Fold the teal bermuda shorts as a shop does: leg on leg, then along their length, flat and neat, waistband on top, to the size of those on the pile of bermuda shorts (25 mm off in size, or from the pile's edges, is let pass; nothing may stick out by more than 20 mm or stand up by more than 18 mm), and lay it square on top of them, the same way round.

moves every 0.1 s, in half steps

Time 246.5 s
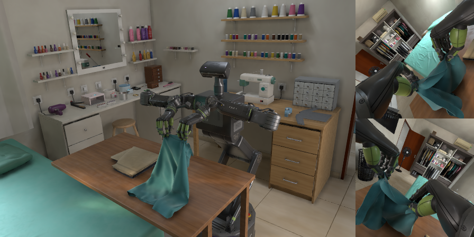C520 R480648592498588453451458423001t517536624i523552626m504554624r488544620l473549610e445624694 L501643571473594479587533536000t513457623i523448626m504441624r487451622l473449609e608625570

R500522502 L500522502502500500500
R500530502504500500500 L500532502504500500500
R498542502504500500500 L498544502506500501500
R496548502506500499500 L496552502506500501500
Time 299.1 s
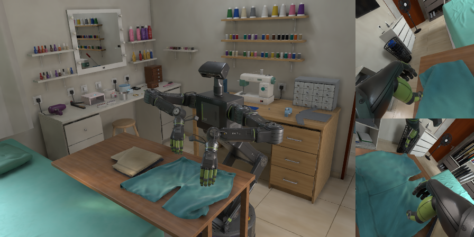C520 R498684619500600495487495401043t515518624i521576625m504578625r487576621l472578609e451623703 L523684536489599493522509597042t515481624i521424625m504423625r488423622l473422609e611640566

R537500488498490500500t501515497i500492499m500495499 L501498490500492500500t501486498i500507499m500505500
R548500485498486500500t500496500i500501500m500499500 L499498486500490500500t499505501i500499501m500501501
R556502480496484500500t500495501 L502500482500488498500i500498500
R562504478496484500500t499491502m500501501 L500500480500486498500
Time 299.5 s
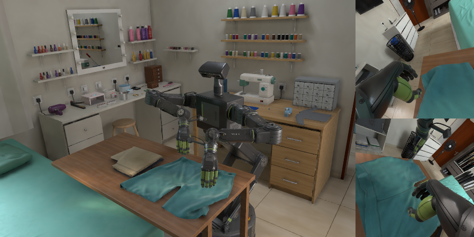C520 R508684615501600493496493400037t515522624i521574625m504575625r487576621l472577609e453624696 L523684532491599493515508599037t515477624i521426625m504425625r488424622l473422609e609640565

R564506478496482500500 L500502480500486500500
R565506476496480500500 L500502480500486500500
R562506478496482500500 L500504480500486500500
R562508478496482500500 L498504480500486500500
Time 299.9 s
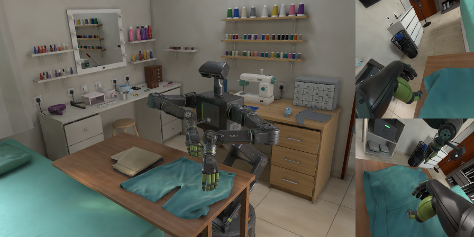C520 R522686610502600491509491401042t515518625i521575625m504575625r487576621l472577609e458626686 L523685527491599493504508600041t514481624i521425625m504425625r488424622l473422609e606640564

R560510478496482500500 L498506480500486498500
R559510478496482500500 L498506482500486498500
R558512480496482500500 L500508482500484500500
R560512482496480500500 L500508482500484500500
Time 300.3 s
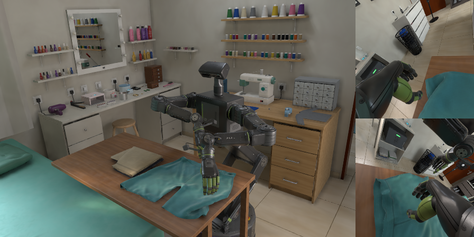C520 R535689605503599489523489403042t515518625i521575625m504575625r487576621l472577609e465629677 L523687523493599492493507600041t514481624i521425625m504425625r488424622l473422609e601641564

R558514482498480500500e526544462 L498508482500486500500
R556514481498482500500e526568464 L498508484500486498500
R554514481496482500500e525576468 L496510483500486498500
R552516483496484500500e533568469 L498512484500486498500
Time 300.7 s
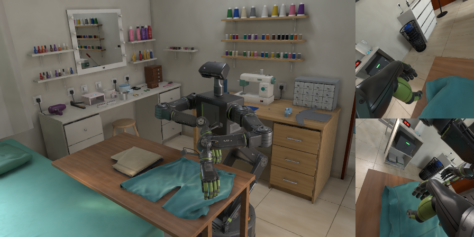C520 R547692600505599488536487408042t515518625i521575625m504575625r487576621l472577609e470641670 L522690518495600492483507598041t514481624i521425625m504425625r488424622l473422609e597642563

R552516481496486500500e533556473 L498512484500484500500
R552522483498486500500e539558474 L497524486500484498500
R552526483498486498500 L495530485502484498500
R548528485498486498500 L495532485502484498500
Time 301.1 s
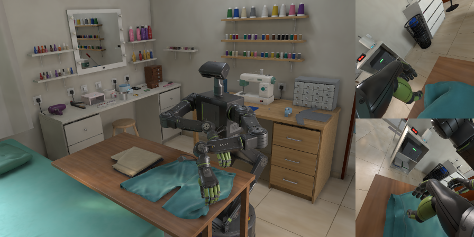C520 R557696597507599488545486412042t515518625i521575625m504575625r487576621l472577609e478652664 L522694515496600492473506596041t514481624i521425625m504425625r488424622l473422609e591643563

R542530486498488500500e536532481 L495536487502486498500
R535524489498490500500e533544487 L497530492500488498500
R529520493498492500500e527534491 L499526494500490498500
R520512496498494500500e519514492 L498516496500492498500
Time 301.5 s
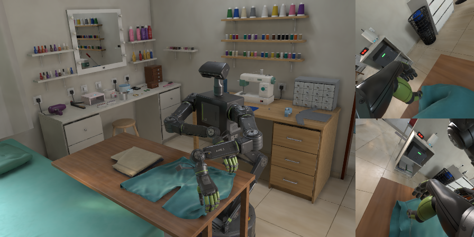C520 R566702593508599487552485416042t515518625i521575625m504575625r487576621l472577609e485659662 L521702512498600494463505593041t514481624i521425625m504425625r488424622l473422609e585646563

R512508497e513508495 L498510498
R506504501 L500504500500498500500
hold
hold
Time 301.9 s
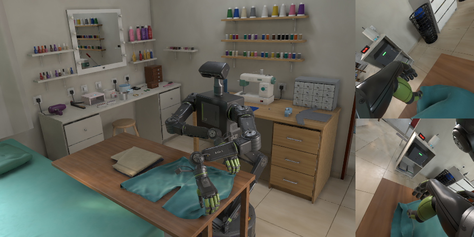C520 R568704593509599487554484417042t515518625i521575625m504575625r487576621l472577609e486660661 L521704511499600494461505592041t514481624i521425625m504425625r488424622l473422609e584647564

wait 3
R500500502 L500500504
R500504500502498500500 L500504504
R500510498504498502500 L500508504
R500514498506500505500e515514495 L500512504502500500500
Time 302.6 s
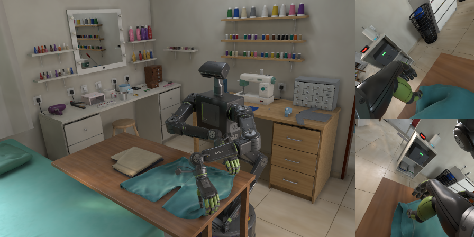C520 R568706592508599488555486417042t515518625i521575625m504575625r487576621l472577609e487660661 L521706511499600494461505592041t514481624i521425625m504425625r488424622l473422609e584648564

R500516498506502505500e516524498 L499516506
R502518498506500503500e519520496 L499518506502500500500
R500518496506500505500e517512496 L499518506
R500518496506500505500 L499518506502500500500
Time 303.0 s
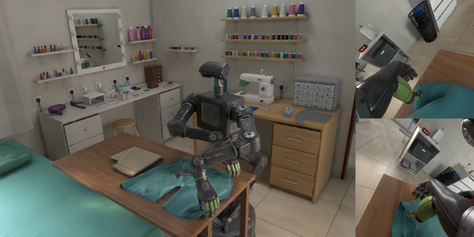C520 R568710591505600493554491417042t515518625i521575625m504575625r487576621l472577609e490664660 L521710512499600496461504592041t514481624i521425625m504425625r488424622l473422609e583649564

R500518498506500505500 L499516506502500500500
R500516498504500502500 L500514504502500500500
R500512500504500502500 L500512504
R500508500 L500506504
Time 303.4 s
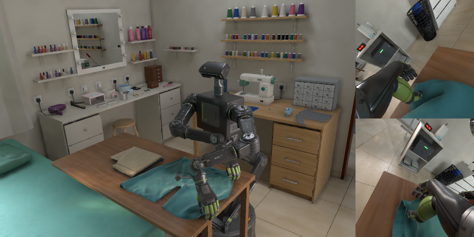C520 R568713590503600497555496416042t515518625i521575625m504575625r487576621l472577609e492664659 L520714512499600497461502592041t514481624i521425625m504425625r488424622l473422609e582651564

Lt501501500
Lt501502500
Rt501501500
Rt501502500
Rt501506500i500496501m500495500r500495500l500495500 L500502502500500498500t501497500i500504500m500505500r500505500l500505500
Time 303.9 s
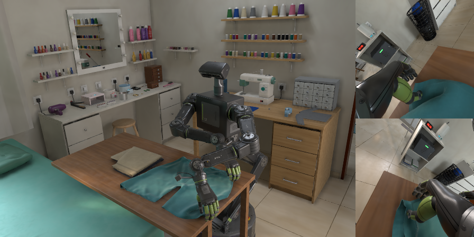C520 R568713590502600497555497416043t515518624i521575625m504575625r487576621l472577609e493664659 L520714512499600497461502592040t515480624i521425625m504425625r488424622l473422609e582651564

R498506504500500500500 L500502504
R495506506i500495500m500495500r500495500l501495500 L499502506500500500500t500496501i500504501m500505500r500505500l500505500e500494500
R496506504500500500500t500505500i500493500m500495500r500495500l501495500 L499502506i500504501m500505500r500505500l500505500
R498506504502500502500t500505500i500493500m500495500r500495500l500495500 L499502506502500500500t501497500i500505500m500505500r500505500l500505500
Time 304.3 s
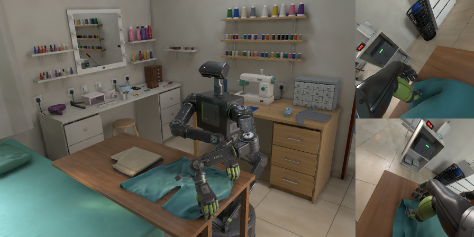C520 R567713591502600498555498416033t515521625i521569626m504569625r487569621l473571609e493663659 L520714513499600498461502592032t514477625i521429626m504431625r488430622l472429609e582650564

R497506506t500505500i500494500m500495500r500495500l500495500 L499502508t501495500i500507500m500505500r500505500l500505500
R495504506t500505500i500493500m500495500r500495500l500495500 Lt501495500i500507500m500505500r500505500l500505500
R495504506500500500500t500506500i500494500m500495500r500495500l500495500 L499500506500500500500i500506500m500505500r500505500l500505500
R495504506502500500500t500506500i500494500m500495500r500495500l500495500 L499500508t501496500i500507499m500505500r500505500l500505500
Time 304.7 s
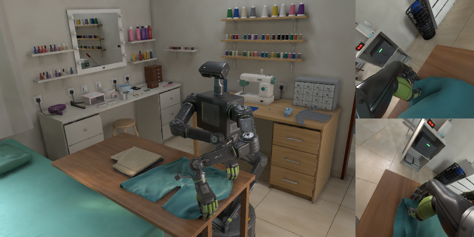C520 R567713592500600500555500417022t515525625i521561626m504563626r487563622l472565609e492663659 L520714514499600499461500592019t514472624i521438626m504438626r488436622l472435609e582650564

R495504506502500502500t500506500i500493500m500494500r500495500l500495500 Lt501495500i500507500m500506500r500505500l500505500
R495504506t500507500i500493500m500494500r500495500l500495500 L501500506500500500500i500506500m500506500r500505500l500505500
R495504506500500502500t500507500i500493500m500494500r500495500l500495500 L499500506t500495500i500506500m500506500r500505500l500505500
R495504506502502502500t500507499i500492498m500494499r500495500l500495500 L499500508502500500500t500495500i500507500m500506500r500506500l500505500
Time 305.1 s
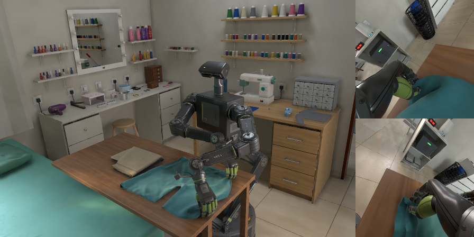C520 R566713593499600501555502417010t515530625i521554626m504557626r487557622l472558609e492662659 L519714515498600500461500592008t515468625i521445626m504444626r488443622l472441609e582650564

R495504508t500508499i500493498m500494499r500495500l500495500 L499500508t500495500i500507499m500506499r500506500l500506500
R495504506502500500500t500508499m500494499r500495500l500495500 Lt500494500i500506499m500507499r500506500l500506500
Rt500502500m500495500r500495500l500495500 L499500506t500493500i500505499m500507499r500506500l501506500
Rm500495500r500494500l501495500 Lt501493498i499505498m500503498r500505500
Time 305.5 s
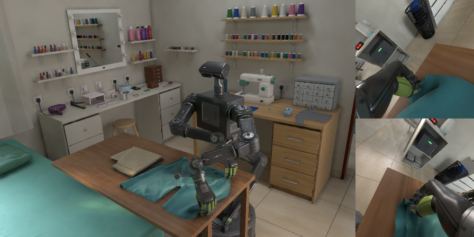C520 R566713593499600503555503416003t515533625i522551626m504551626r487551622l472552609e492662659 L519713516498600500461499592001t515465626i522448626m504449627r488450622l472448610e582650564

Rt501509498m500498499 Lt502481493i498512495m501506496
Rt502521493i498490496m501496497 Lt503471487i497519492m501509495l500501500
Rt503531488i498485494m501494496 Lt504467486i497520491m501510496
R498504504t504532486i498483493m501492496
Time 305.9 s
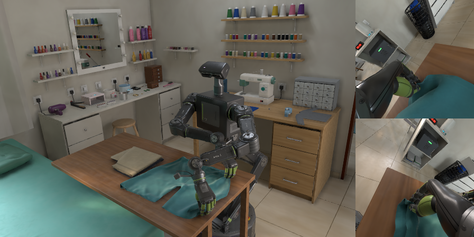C520 R566713593499600503555503416001t515535625i523551626m504551625r487547622l473549609e492662659 L519714516498600500461499592000t515464625i523449626m504450626r488453622l473451610e582650564

hold
Rt504532486
Rt505532486i498483492 Li495519491
hold
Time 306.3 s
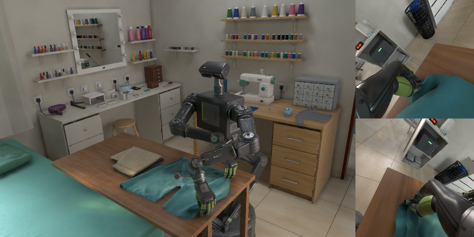C520 R566713594499600503555503416001t513535625i520550626m504551626r487548622l473549609e492662659 L519713516498600501461499592000t516463625i524449626m504450626r488453622l472451610e582650564

hold
Rm501490495
hold
L502500500
R500502504t504532486 L502498500
R500500504498500500500 L502492498498500502500
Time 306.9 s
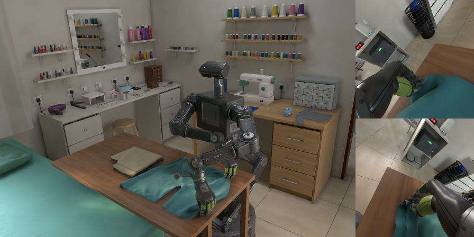C520 R566713593499600503555503416000t514536625i524550626m505551626r487547622l473549609e492662659 L519713516498600501461499592000t516463625i523448626m504450626r488453622l472451610e582650564

R500498504 L504484496
R500494504496502498500i495483492 L505478494496502502500
R499490506 L503472492494502503500
R501488506496502498500 L501470488494502503500
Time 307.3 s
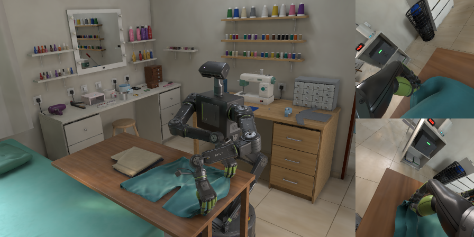C520 R566712594500600501554501416000t514536625i523550626m505551626r487547622l473549609e491662659 L519709514496600497462501592000t514461625i523449626m504450626r488453622l472451610e584649564

R502486504494502497500 L503470486494502503500
R502486504 L504474484492504503500
R502486504496502498500 L504474482489504505500
R502486504496502498500 L504476480489504507500
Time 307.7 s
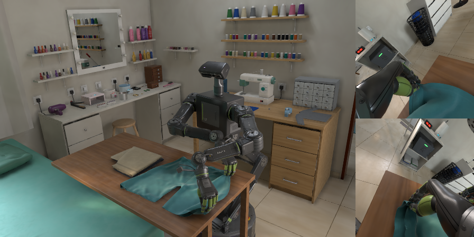C520 R566710594501600498553498415000t514536625i523550626m505551626r487547622l473549609e489662660 L520705510494600492464505593000t514461625i523449626m504450626r488453622l472451610e586647563

R499486506496502498500 L504478476489504507500
R499486506496500498500 L502480476489504507500
R499488506496500498500 L503480474489504507500
R500488504 L502484476489504507500
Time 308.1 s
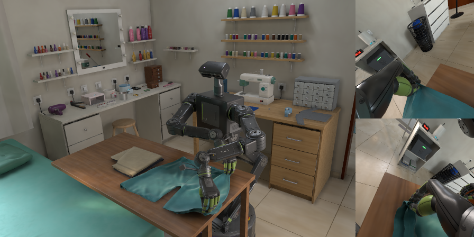C520 R566708595503600495552494415000t514536625i523550626m505552626r487547622l473549609e488661661 L520700503488598484467511594000t513461625i523450626m504450626r488453622l472451610e589647563

R500490504498502498500 L502488478491502505500
R500492504 L502492484493502505500t505471486
R500494504498500500500 L499492490
L500494496
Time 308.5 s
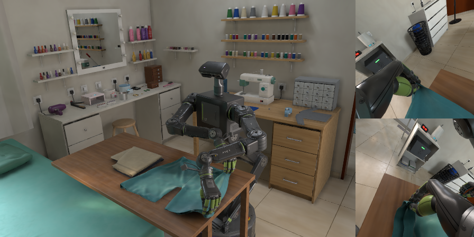C520 R566706595504600495552493415000t514536625i523550626m505552626r487547622l473549609e487661661 L520699500485597481468513594000t513460624i523450626m504450626r488453622l472451610e591647563

L500496500498500500500
hold
hold
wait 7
R500494504 L497492506
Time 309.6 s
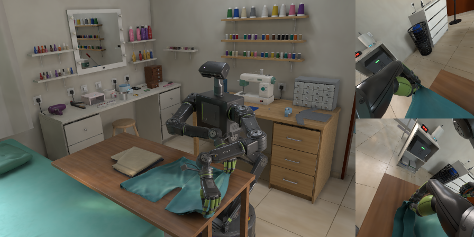C520 R566706595504600494552493415000t514536625i523550626m505552626r487547622l473549609e487661661 L520699500485597480468514594000t513460624i523450626m504450627r488453622l472451610e591647563

R495492508 L493490509500500502500
R491490511498502500500 L487486513
R489488513 L480482516502498502500m501510494e488492501
R484484517 L474476523502498504500e484488500
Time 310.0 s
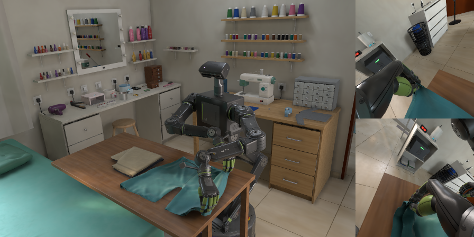C520 R564705596504600493551492414000t514536625i523550626m505552626r487547622l473549609e485660662 L518697502484597481467513594000t513460624i523450626m504450626r488453622l472451610e589646563

R480482520e481500512 L471472527502498504500e480488500
R478480522500502500500 L467468529502498504500
R480480522 L467470531502498504500
R478476522500502500500 L465466531502498504500
